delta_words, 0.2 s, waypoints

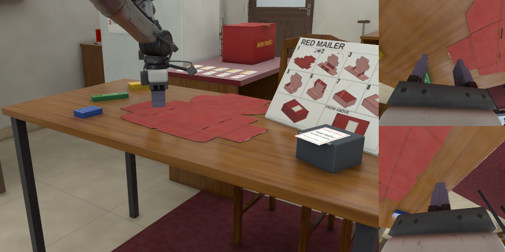R -95 297 1104, 0 100 0, 15 0 -99, 0. L -157 296 1564, 0 100 0, 15 0 -99, 56. Base. Camera 1208, 0 32 95, 100 1 0

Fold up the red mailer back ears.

R near 1 tipaway 0 open 1 L near 1 B545474572
